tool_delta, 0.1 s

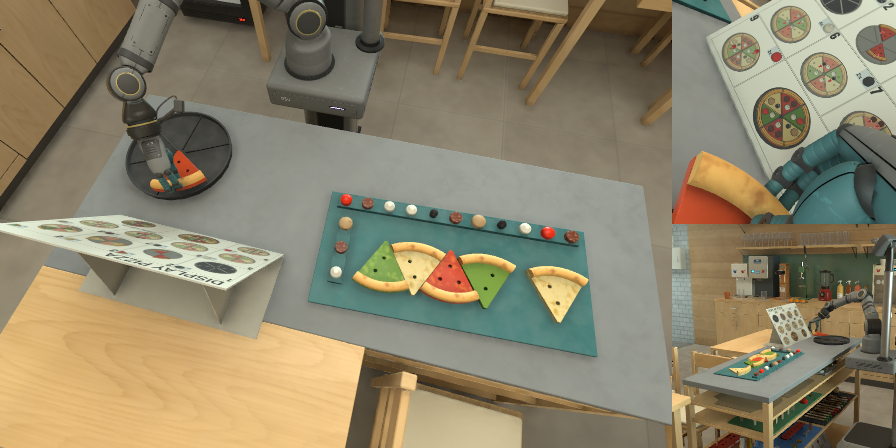R -374 682 422, 2 100 -6, 25 -7 -97, 13, tips 14 24 105, 19 50 106, 4 50 105. Base. Camera 763, -1 91 42, 100 1 0

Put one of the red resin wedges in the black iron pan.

R500500500500500500487t502520493i497487494m500496498 B500487500
